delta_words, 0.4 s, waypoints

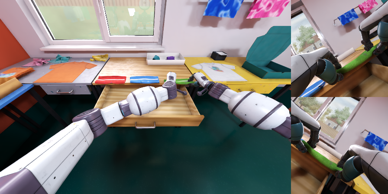R 371 444 676, -12 74 66, -12 -67 73, 2, tips 22 44 154, 30 67 155, 6 66 156. L 203 445 681, 11 75 66, -13 66 -74, 2, tips 21 -46 154, 30 -69 155, 5 -68 156. Base. Head 0 42. Camera 1220, 0 67 74, 100 0 0

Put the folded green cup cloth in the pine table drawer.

R left 2 up 23 near 21 tipaway 0 close 2t500513496i500491497m500494497 L left 1 up 23 near 21 tipaway 0 close 2t501489497i499507497m501506497 B500500500
